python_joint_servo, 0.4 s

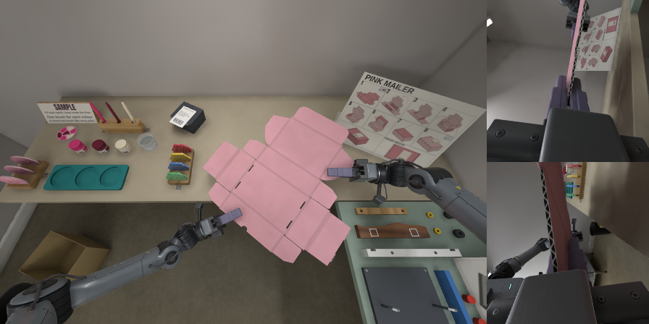R joints 52 68 -77 80 -27 67 114, 491 -298 176, 10 98 -15, 24 -17 -96, 6. L joints 18 43 -79 95 25 42 -60, 372 18 99, 35 -89 30, 26 -21 -94, 7. Torso joints 618. Base. Head 0 62. Camera 224 0 752, 47 0 -88, 0 -100 0
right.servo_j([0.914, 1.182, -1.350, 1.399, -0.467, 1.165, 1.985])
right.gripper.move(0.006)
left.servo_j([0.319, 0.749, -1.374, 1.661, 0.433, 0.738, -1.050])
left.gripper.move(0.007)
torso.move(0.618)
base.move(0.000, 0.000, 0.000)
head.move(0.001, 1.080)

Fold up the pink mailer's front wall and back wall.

right.servo_j([1.160, 1.170, -1.515, 1.473, -0.600, 0.949, 1.622])
right.gripper.move(0.000)
left.servo_j([0.298, 0.762, -1.366, 1.741, 0.407, 0.494, -1.029])
left.gripper.move(0.000)
